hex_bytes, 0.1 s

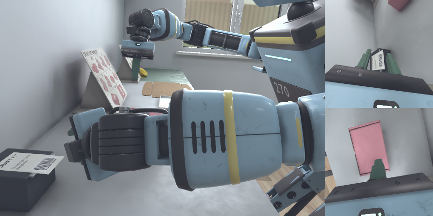R -86 138 882, -4 91 -41, -100 -3 3, 0. L -153 217 468, -54 39 74, 34 91 -23, 44. Base. Camera 343, 2 27 96, 100 -6 0

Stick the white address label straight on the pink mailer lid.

800800800800800800FFF7597E57BD8667E074C9A5800800800
